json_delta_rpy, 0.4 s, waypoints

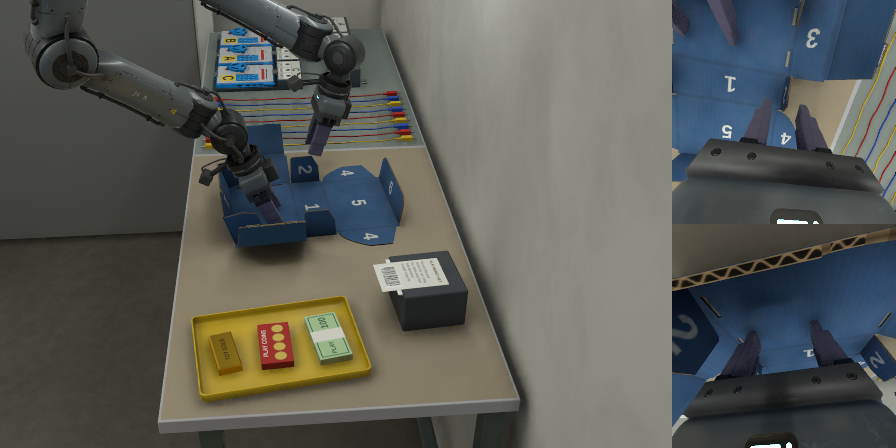R 285 -56 19, 38 2 -92, -6 100 0, 70. L 380 91 93, -31 -2 -95, -6 100 0, 36. Base. Camera 254 -1438 913, 9 83 -56, 99 -11 0

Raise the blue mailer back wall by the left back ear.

{"right": {"position": {"x": -5.4, "y": -3.6, "z": -10.0}, "rotation": {"roll": -0.1, "pitch": 0.7, "yaw": -0.1}}, "left": {"position": {"x": -9.9, "y": 0.1, "z": -26.9}, "rotation": {"roll": -0.1, "pitch": -0.2, "yaw": 0.1}}}
